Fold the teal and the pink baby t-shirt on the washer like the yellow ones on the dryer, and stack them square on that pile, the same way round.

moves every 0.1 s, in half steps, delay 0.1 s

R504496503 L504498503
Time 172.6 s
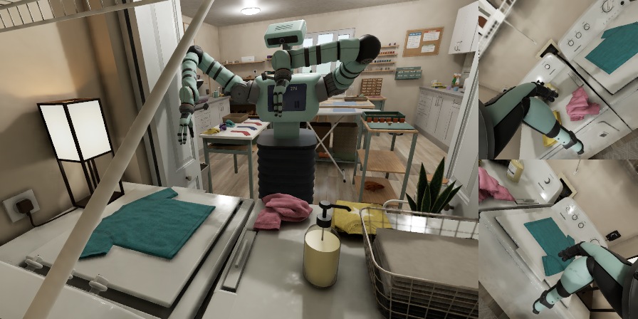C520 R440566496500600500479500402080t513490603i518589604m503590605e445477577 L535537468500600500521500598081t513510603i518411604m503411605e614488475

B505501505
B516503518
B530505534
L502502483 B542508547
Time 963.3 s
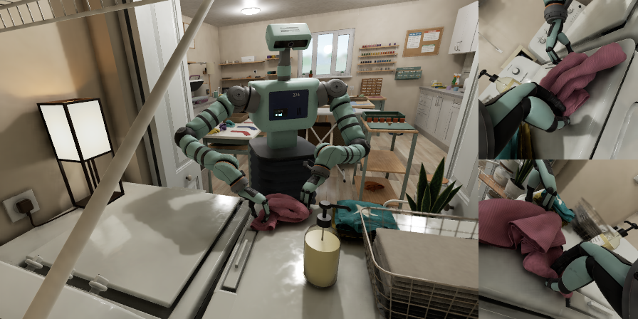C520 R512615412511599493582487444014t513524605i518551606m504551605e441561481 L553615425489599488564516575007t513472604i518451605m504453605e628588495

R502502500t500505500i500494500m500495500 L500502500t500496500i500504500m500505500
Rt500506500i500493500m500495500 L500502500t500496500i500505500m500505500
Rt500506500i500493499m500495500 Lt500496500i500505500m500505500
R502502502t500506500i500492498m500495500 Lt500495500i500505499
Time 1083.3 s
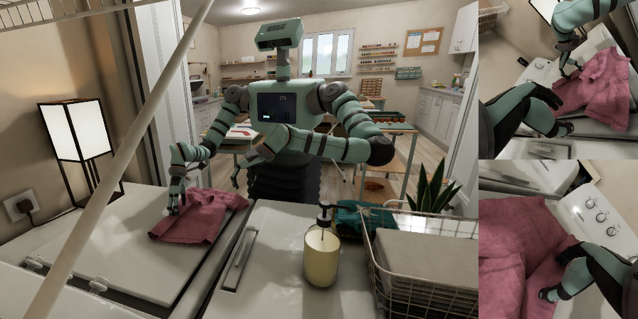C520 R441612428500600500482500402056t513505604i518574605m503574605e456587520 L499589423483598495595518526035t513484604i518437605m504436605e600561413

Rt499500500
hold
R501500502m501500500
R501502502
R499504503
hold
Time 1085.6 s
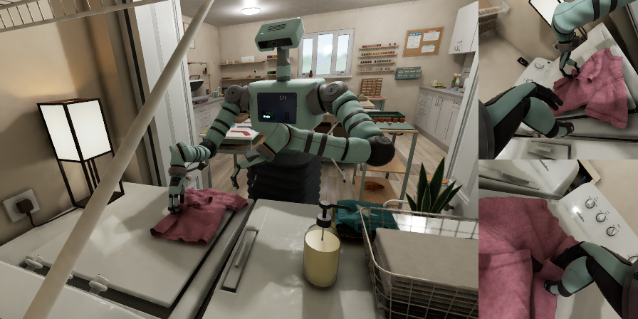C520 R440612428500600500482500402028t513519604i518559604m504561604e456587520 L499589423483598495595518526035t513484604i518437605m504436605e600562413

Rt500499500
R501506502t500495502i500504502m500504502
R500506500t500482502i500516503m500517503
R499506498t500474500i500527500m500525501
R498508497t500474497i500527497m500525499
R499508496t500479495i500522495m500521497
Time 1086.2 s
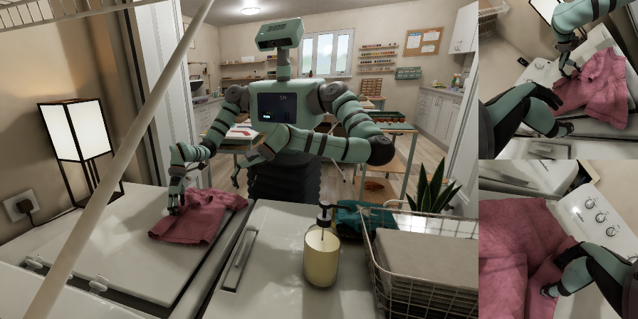C520 R440612427500600499482499402055t513505606i518572607m504573607e456587520 L499589423483598495595518526035t513484604i518437605m504436605e600561413

R499508496t501485495i500515495m499518497
R499506496t501490496i500508497m499514498
R501502497i500498501
R501500497t500498499i500495502m500503500
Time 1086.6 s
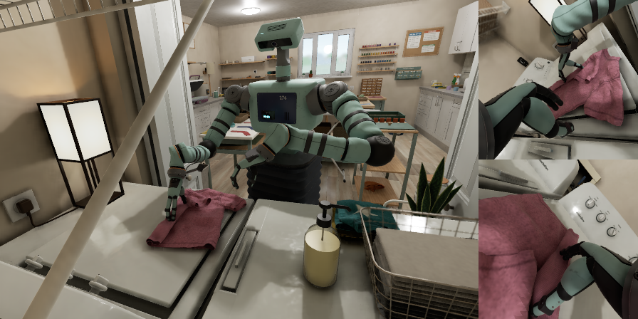C520 R440613426500600499482499402080t513484601i518595602m503595603e456587519 L499589423483598495595518526035t513484604i518437605m504436605e600562413

R501500497t500501500i500494502m500500501
R501500497t500505503i500495502m500498501
R499502496t500506503m500497501
R499502496i500497501m500496501
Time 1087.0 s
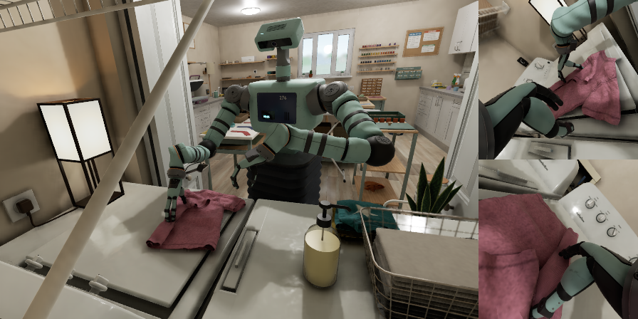C520 R440612425500600499482499402080t513484601i518591603m503596604e456586518 L499589423483598495595518526035t513484604i518437605m504436605e600561413

R501502497t500505502i500497501m500496501
R499502498m500496501
Rt500504501m500496501
Rm500496501
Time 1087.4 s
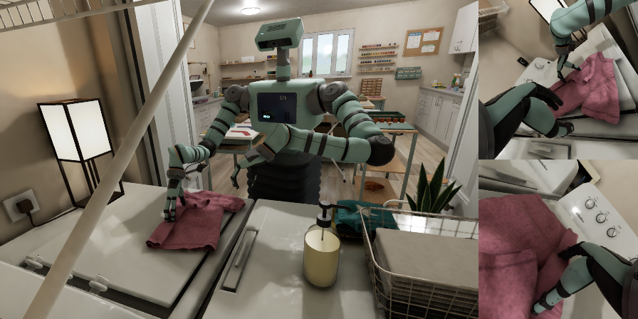C520 R440612424500600499482499402080t513488603i518588605m503593604e456586517 L499589423483598495595518526035t513484604i518437605m504436605e600562413

Rm500496502
Ri500501500m500495502
hold
Rm500495501
Rm500494501
Ri500501499
hold
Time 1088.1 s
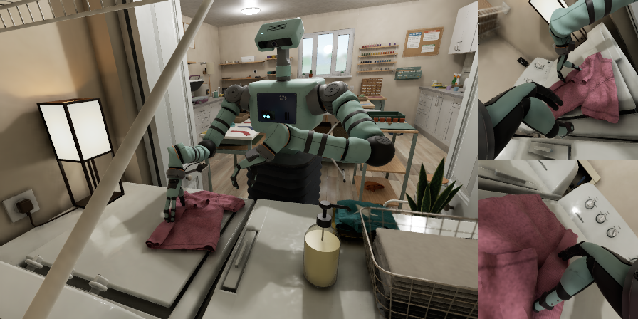C520 R440612424500600499482499402080t513490603i518588605m503591605e456586517 L499589423483598495595518526035t513484604i518437605m504436605e600562413

Rm500494501
Ri500503499
hold
hold
Rt500502500i500503499
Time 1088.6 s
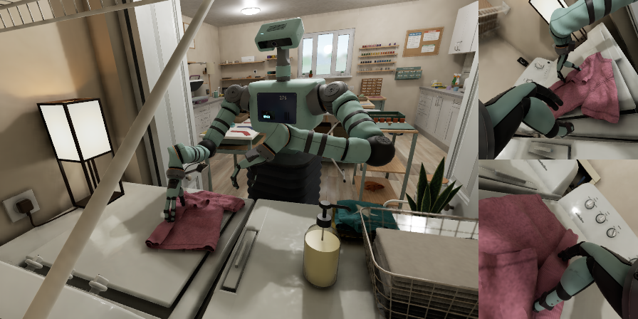C520 R440612424500600499482499402080t513490603i518588604m503590605e456586517 L499589423483598495595518526035t513484604i518437605m504436605e600562413

R501498502500500500500
R501494502
R499490503503500498500t500502500i500499500
R501482504t500501500
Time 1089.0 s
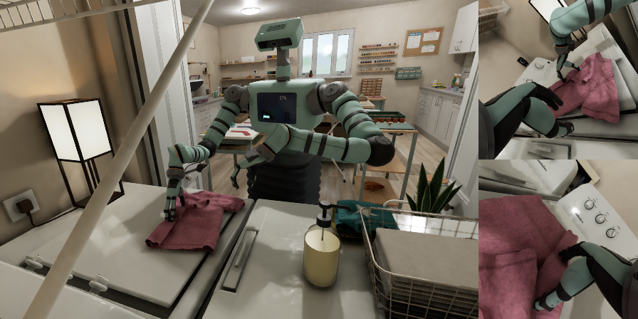C520 R440612423500600499482499402080t513492603i518591603m503587606e456586517 L499589423483598495595518526035t513484604i518437605m504436605e600562413

R502474503t500498500
R501468502t500497500m500503499
R501470502t500497500m500504499
R502474503500498500500
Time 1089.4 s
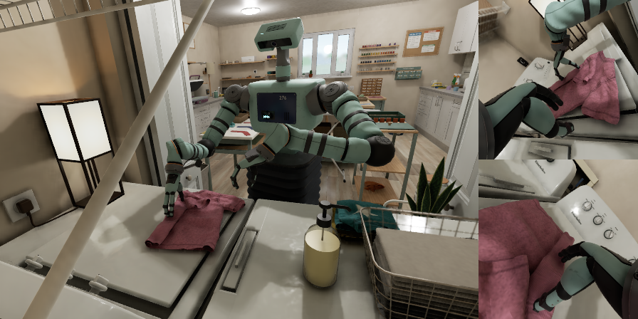C520 R440606424501600500482500402080t513490603i518590604m503587606e455584516 L499589423483598495595518526035t513484604i518437605m504436605e600561413

R502476506498496501500m500502500
R500478510498496501500
R500478517500496500500
R499480523500496500500
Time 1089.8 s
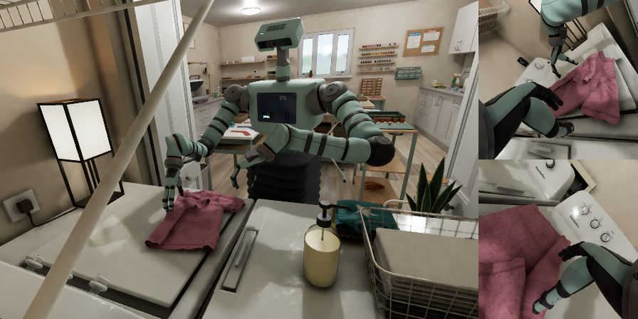C520 R440602425500600499484499401080t513489603i518590604m503590605e454583516 L499589423483598495595518526035t513484604i518437605m504436605e600561413

R501482526498494501500
R500484529
R500486532499496498500
R499490530499496498500
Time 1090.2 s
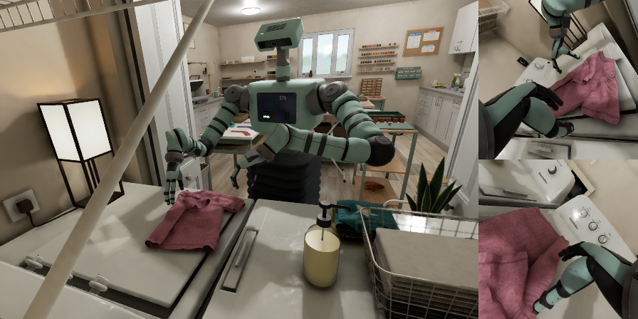C520 R439599431500600498487498401080t513489603i518590604m503590605e452584520 L499589423483598495595518526035t513484604i518437605m504436605e600561413

R499492530500496500500
R499494527500496500500
R502494523
R501496516
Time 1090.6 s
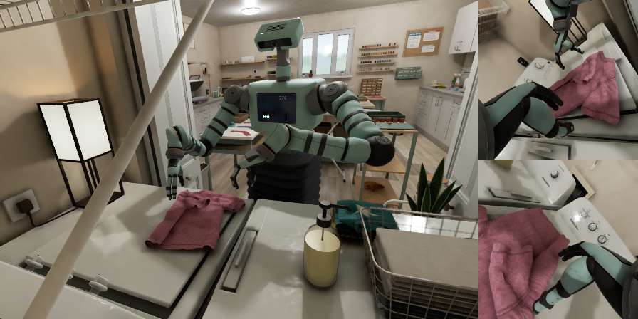C520 R439597436500600498490498400080t513489603i518590604m503590605e451586525 L499589423483598495595518526035t513484604i518437605m504436605e600562413

hold
hold
Rt500501500i500498501m500499500 Lt500501500i500499500
R508496504t500506502i500489502m500494500 L503498498t500507500i500494500m500494500
R515492504498498501500t500511501i500483501m500488500 L504496495t500509500i500491500m500492500
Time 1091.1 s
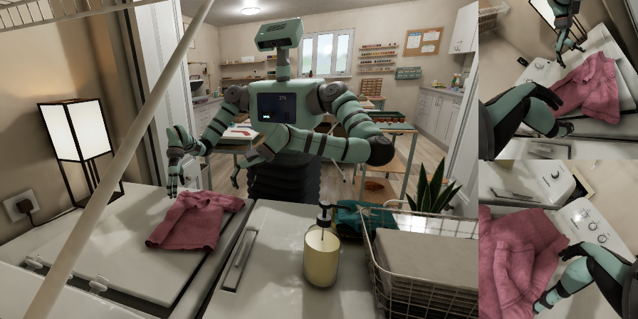C520 R439597438500600498490498400080t513490603i518589604m503590605e451586526 L499589423483598495595518526035t513484604i518437605m504436605e600561413

R519490504t500515501m500488500 L505496494m500493500
R521492505i500489500m500488500 L506496491502502499500
R523492506497498499500t500510500m500489500 L508496490
R525492505t500501500m500499500 L506494488500502500500
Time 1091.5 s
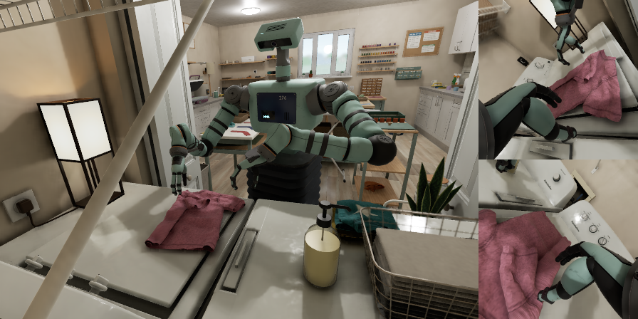C520 R443596438500600497491497400057t513504605i518572605m503576605e452587527 L500589421483598495595517526052t513493604i518428605m504429605e601560413

R528492505t500509499i500491499m500497499 L506496488
R531492506498498501500t500503500i500499500m500497500 L506496488500502500500
R532492504t500499500m500498500 L505496487500502500500
R534494503497498499500t499500500m500497500 L506494484
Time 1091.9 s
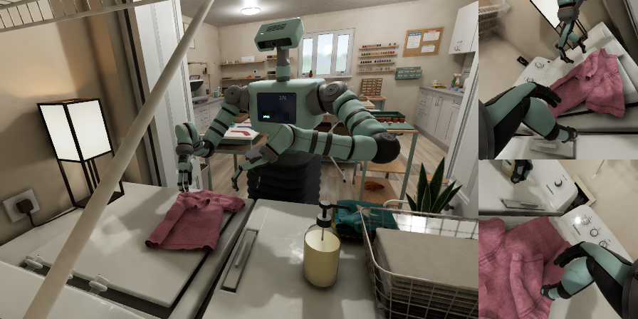C520 R449595439500600496493496400043t513511604i518564605m503570605e453589527 L501589418483598496595517525053t513493604i518428605m504428605e603559413

R537494504497498499500t500501500 L506494484500502500500
R538494505497498499500e520512498 L505496482
R538496505497498499500 L503496483500502500500
R539496504497496499500 L503496483500504500500
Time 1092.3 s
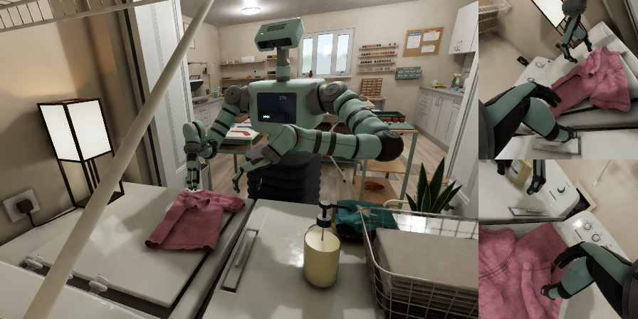C520 R456594439500600494494494400044t513511605i518567606m503568605e457591527 L502588414483599496596517523053t513493604i518428605m504428605e605557412

R541498503 L502498482
R543498502497498499500 L500498483500502500500
R546498503 L499496481500502500500
R548500503498500501500 L497496482500502500500
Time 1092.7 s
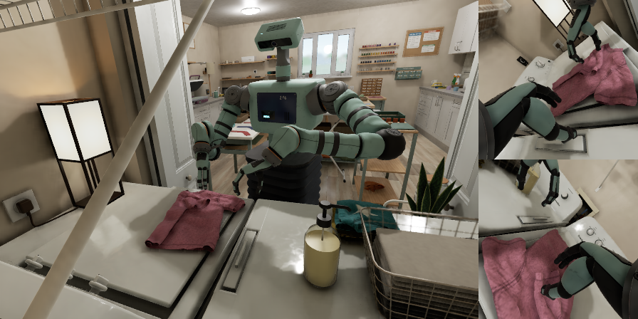C520 R465594440500600492496492400044t513511605i518567606m503567605e460593527 L502588410483599497596517521053t513493604i518428605m504428605e605556412

R551502504 L496498481
R552504501 L496498483500502500500
R552506501499500498500e514506495 L495496482
R550510502e500500500 L495498482500502500500
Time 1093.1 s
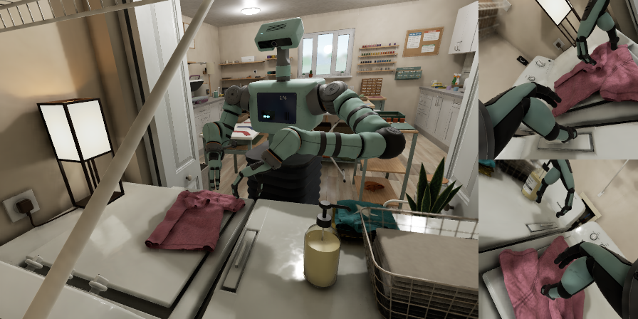C520 R476595439499600491496491400044t513511605i518567606m503567605e466595526 L501588405483599497597517520053t513493604i518428605m504428605e605555411

R546512503e503502501 L493498483
R540512502e510504498 L494498485
R534512501e503502498 L494498485497502499500
R529512500497500499500 L494498485
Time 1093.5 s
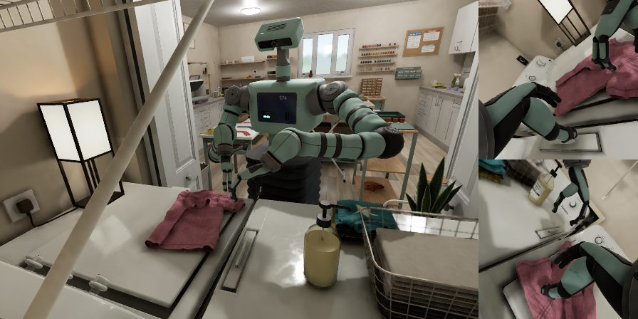C520 R486598439499600491496491401044t513511605i518567606m503567605e467596526 L500589401483599498597517519053t513493604i518428605m504428605e603554411

R522512500 L493500486
R516514501 L492500488
R511518502 L492498488
R508522502 L492498488500502500500
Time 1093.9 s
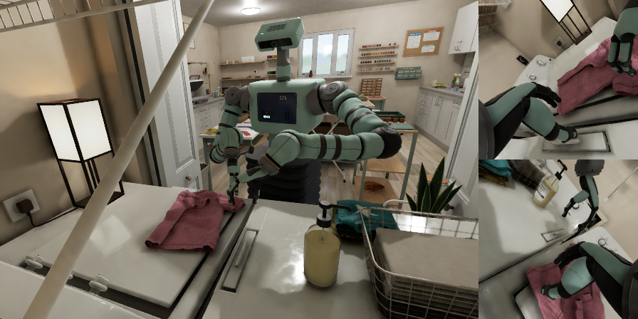C520 R492602439499599489496489401044t513511605i518567606m503567605e469597526 L499589397484599497597517518053t513493604i518428605m504428605e601554411

R506524501 L493498490
R506526501 L494498492
R504524502 L494498492
R502518503 L495498493
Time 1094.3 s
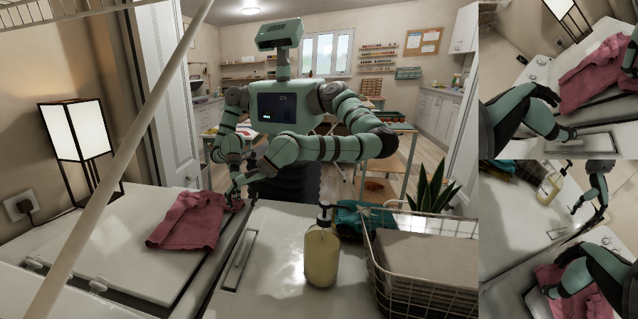C520 R493608438500599490496490401044t513511605i518567606m503567605e469598528 L497589394484599497597516517053t513493604i518428605m504428605e599554410

R502508503
hold
hold
R499498503
hold
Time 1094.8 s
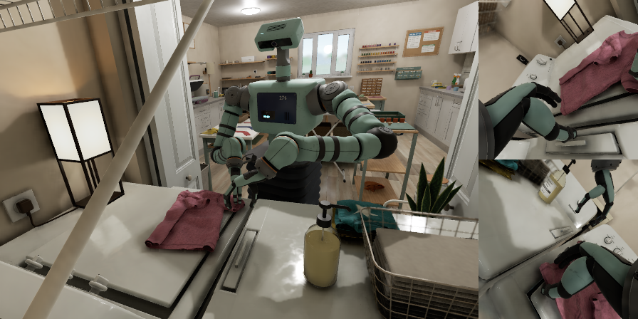C520 R494611439500599489496489401044t513511605i518567606m503567605e469598530 L496589393484599497597517517053t513493604i518428605m504428605e598554410

L498498504
hold
L498496504
hold
hold
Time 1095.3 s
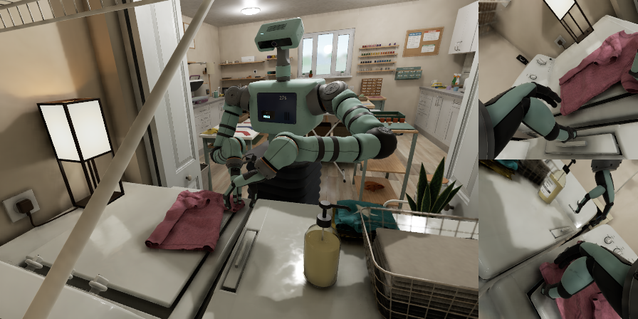C520 R493611439500599489496489401044t513511605i518567606m503567605e469598530 L496590393484599497597517517053t513493604i518428605m504428605e598554410

hold
R501498502
R501500502
hold
R499500503
hold
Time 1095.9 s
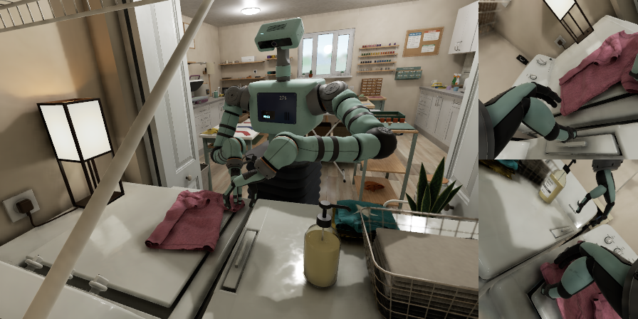C520 R494611438500599489496489401044t513511605i518567606m503567605e469598530 L496589393484599497597517517053t513493604i518428605m504428605e598554410

R499500503
hold
R500500500
hold
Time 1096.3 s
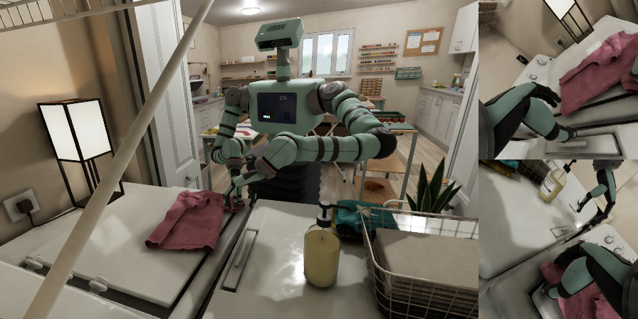C520 R493612439500599490496489401044t513511605i518567606m503567605e469598530 L496589393484599497597517517053t513493604i518428605m504428605e598554410

R501500502
hold
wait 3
Rt500505500i500495500m500495500
hold
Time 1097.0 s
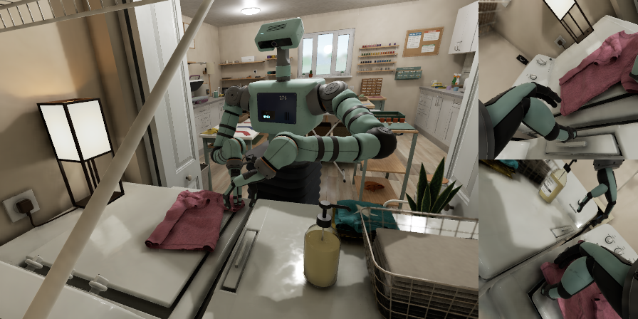C520 R494612438500599490496490401044t512511605i518567606m503567605e469598530 L496589393484599497597517517053t513493604i518428605m504428605e598554410

R499502503498500501500i500495500m500495500
R498500501496500501500t500505500i500494500m500495500
Ri500494500m500496500
R500502500t500505500i500494500m500495500
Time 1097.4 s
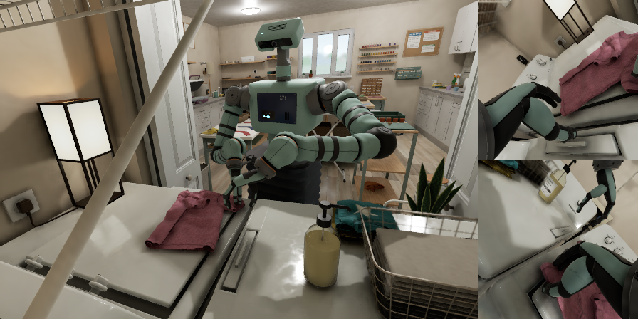C520 R494612438499599488496488401034t512514605i518560606m504560605e469598530 L496589393484599497597517517053t513493604i518428605m504428605e598554410

Rt500505500i500494500m500495500
R499502503497500499500t500506500i500494500
Rt500507499i500494499m500495500
R500500500496500501500t500507499i500494499m500495500
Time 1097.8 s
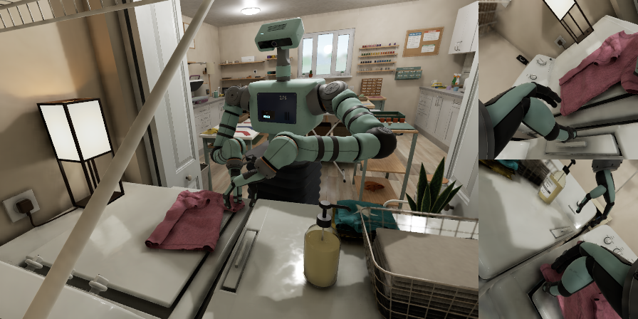C520 R494612439500599488496488401025t512516605i518553606m504555605e469599530 L496589394484599497597517517053t513493604i518428605m504428605e598554410

Rt500507500i500495500m500495500
R498500501i500496500m500495500
R499500503t500505500i500496500m500495500
R499502503497500499500t500506500i500495500m500495500
